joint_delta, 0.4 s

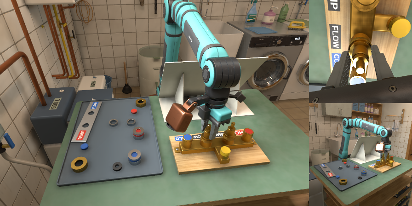R joints -2 9 93 0 78 73, 743 18 927, 0 0 -100, 95 31 0, 35. Base. Camera 1201 -222 1392, -81 10 -58, 12 99 0

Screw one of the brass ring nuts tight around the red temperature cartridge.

R520484444496574481531 B500500500
